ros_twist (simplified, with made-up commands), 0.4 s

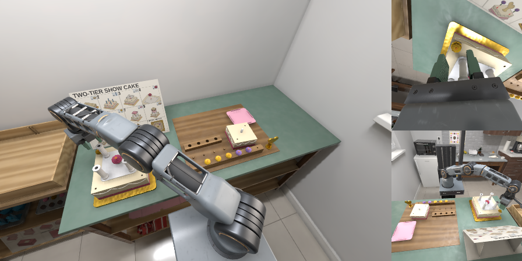R 530 438 163, 9 8 -99, 54 -84 -2, 40. Base. Camera 14 142 682, 63 -21 -75, -32 -95 0

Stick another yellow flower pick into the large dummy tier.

twist: {linear: {x: -0.059, y: -0.162, z: 0.142}, angular: {x: -0.04, y: 0.08, z: -0.40}}
gripper: {position: 0.040}
cmd_vel: {linear: {x: 0.000, y: 0.000}, angular: {z: 0.000}}
